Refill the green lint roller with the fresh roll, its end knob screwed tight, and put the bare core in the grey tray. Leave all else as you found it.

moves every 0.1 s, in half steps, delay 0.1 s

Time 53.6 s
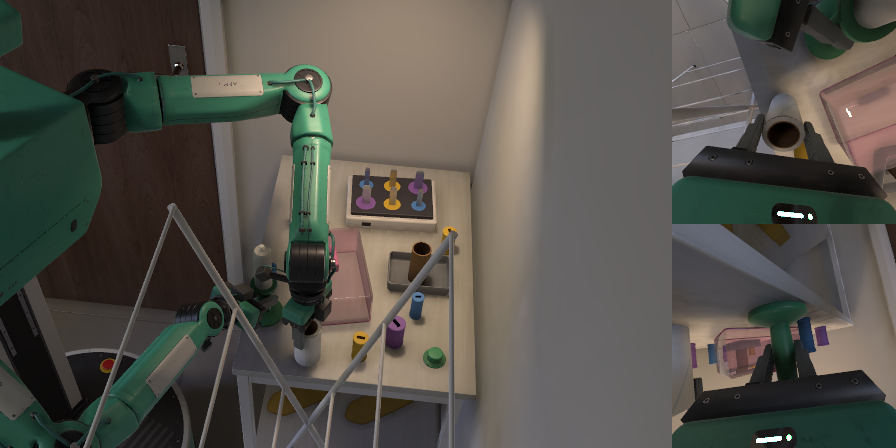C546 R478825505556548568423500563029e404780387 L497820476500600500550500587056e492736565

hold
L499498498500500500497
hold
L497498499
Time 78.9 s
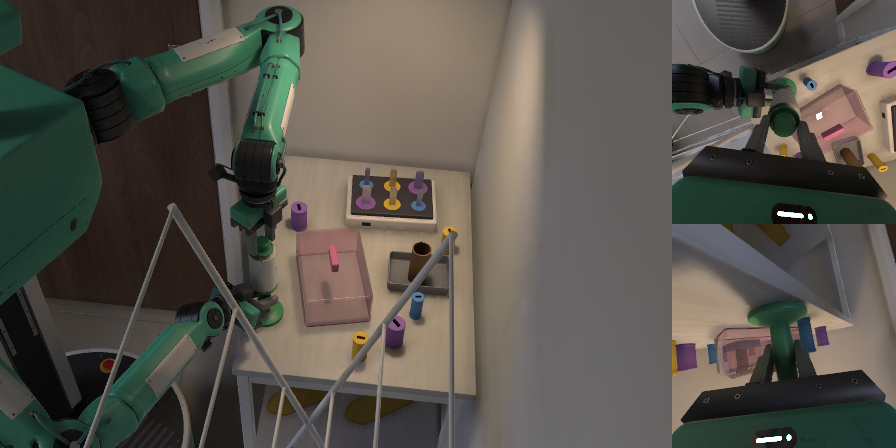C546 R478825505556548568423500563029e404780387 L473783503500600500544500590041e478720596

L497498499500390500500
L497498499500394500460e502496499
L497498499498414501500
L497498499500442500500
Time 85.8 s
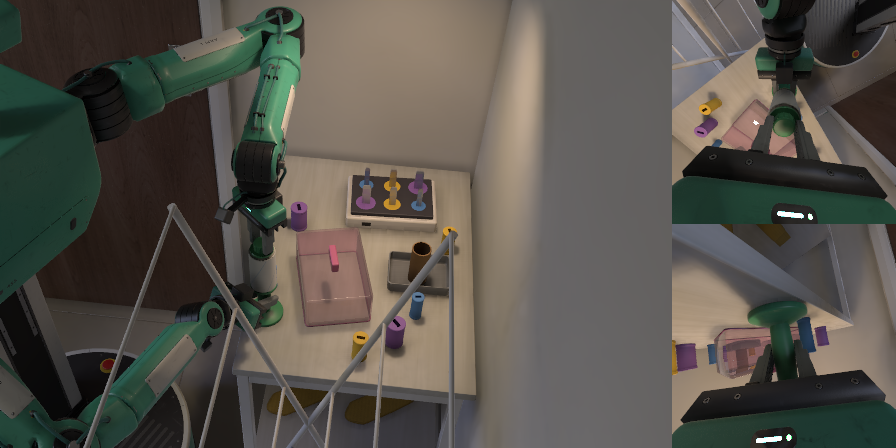C546 R478825505555548568423500563029e404780388 L473784503500600500445500583030e478721596

L497500499502606499500
L497500499502610499500
L497500499500608500500e500496500
L497500499500610500500
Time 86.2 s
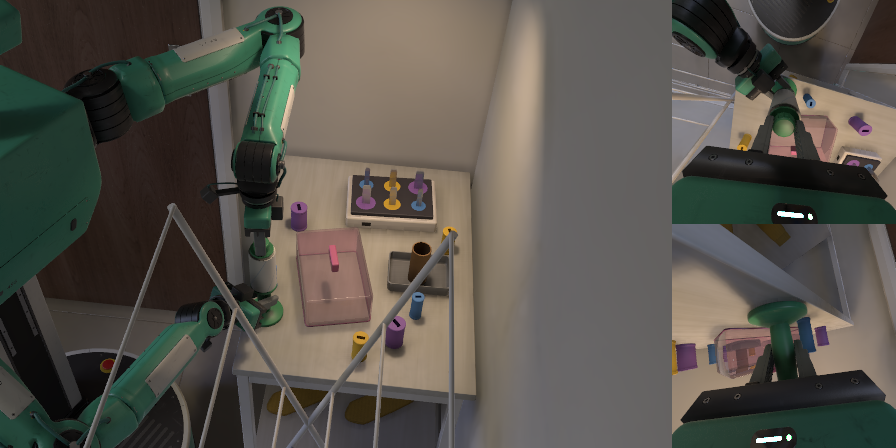C546 R478825505556548568423500563029e404780388 L473784503500600500522500598030e478721596

L497500499502608499500
L497500499501610497500
L497500499501610497500e501496497
L497500499502610499500
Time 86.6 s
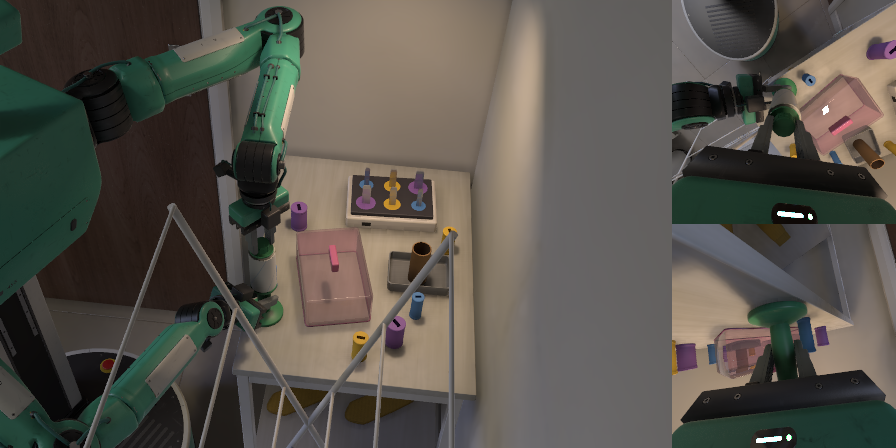C546 R478825505556548568423500563029e404780388 L473784503500600499587500550030e478721596

L497500499502608499500
L497500499502610499500
L497500499501608497500
L497500499501608497500e501496494
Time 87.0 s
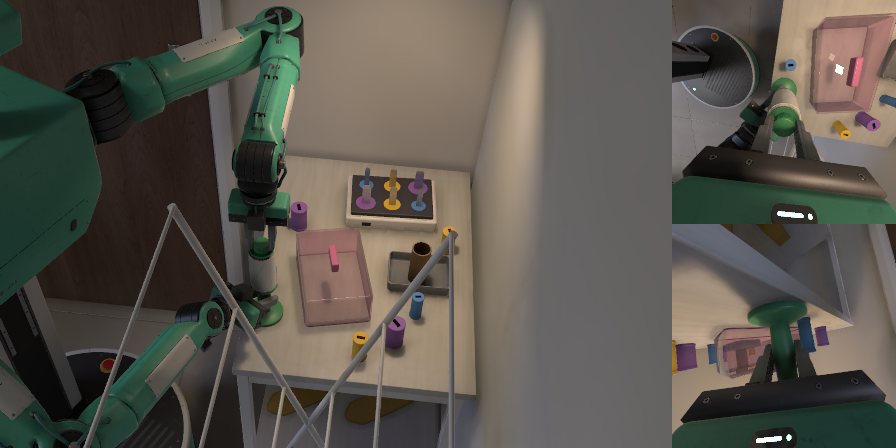C546 R478825505556548568423500563029e404780388 L473784503499600500596500470030e478722596

L497500499501610497500
L499500498499610498500
L499500498500608500500
L497500499499608498500e500498500
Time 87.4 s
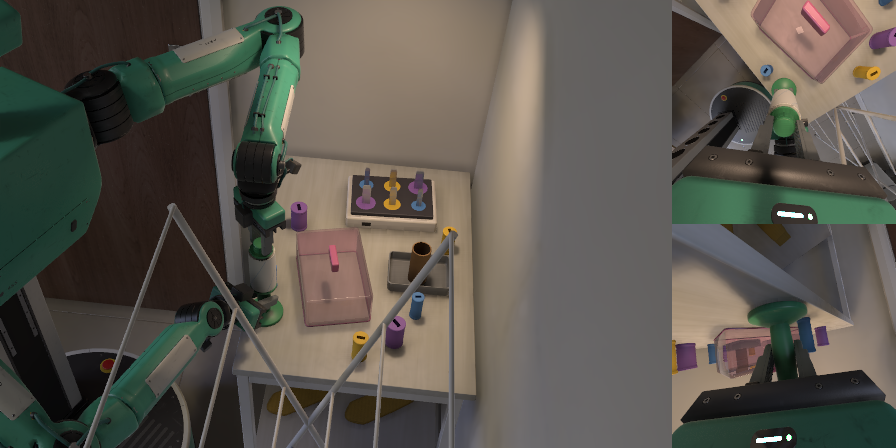C546 R478825505556548568423500563029e404780387 L473784503499600500543500410030e479722596

L497500499499608498500
L497500499499610498500
L497500499502610499500
R497498499500500500500 L497498499500462500500e501496497
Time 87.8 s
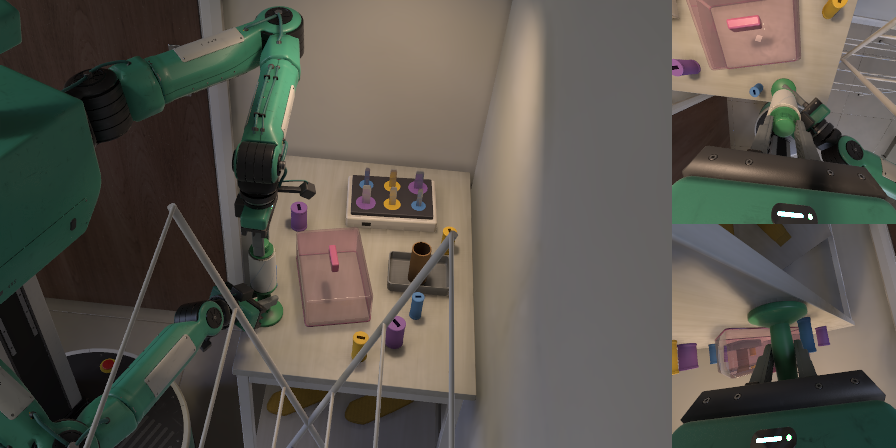C546 R478825505556548567423500564029e404781388 L473784503500600500465500406031e479722596

hold
hold
hold
hold
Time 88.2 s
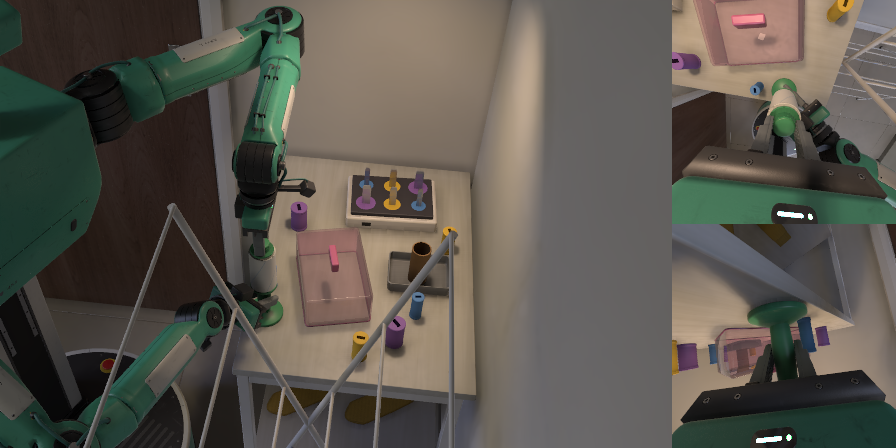C546 R478825505556548567423500564029e404781388 L473784503499600500490500400030e478721596

L499498498500520500500
L499498498500538500500
L497498499499544498500
L497498499499544498500
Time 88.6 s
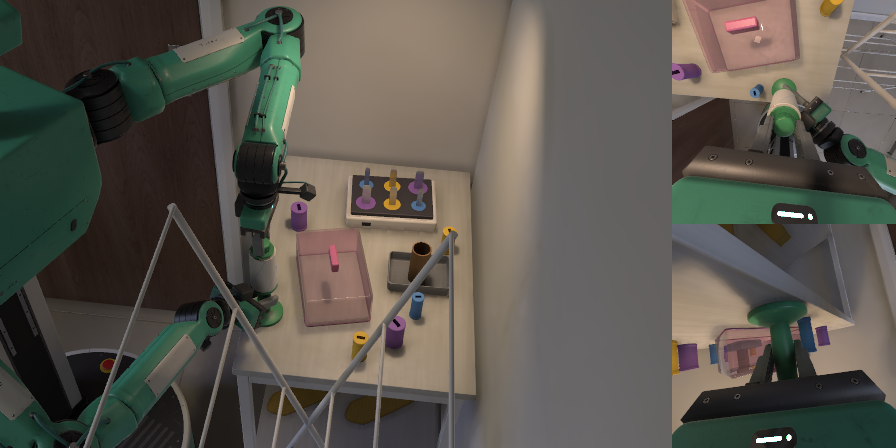C546 R478825505556548567423500564029e404781388 L473784503499600500473500404030e479721596

L497498499500540500500
L497498499500532500500
L497498499500520500500
hold
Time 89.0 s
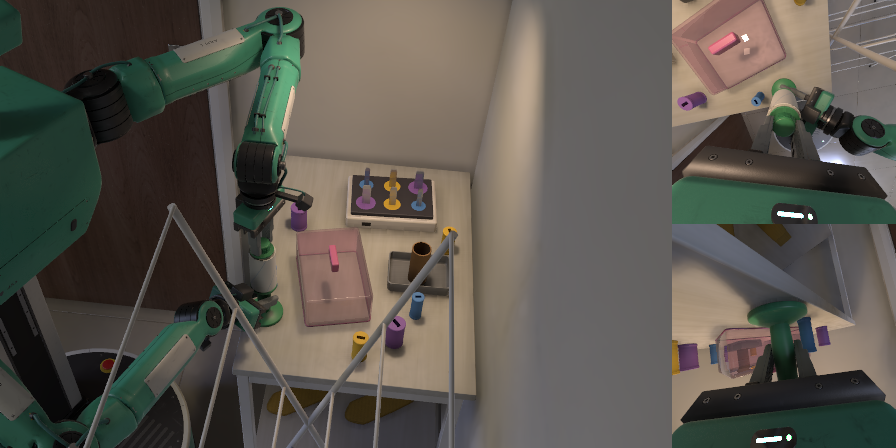C546 R478825505556548567423500564029e403781388 L473784503500600500448500414031e478722596

hold
R497498499500498500511
hold
hold
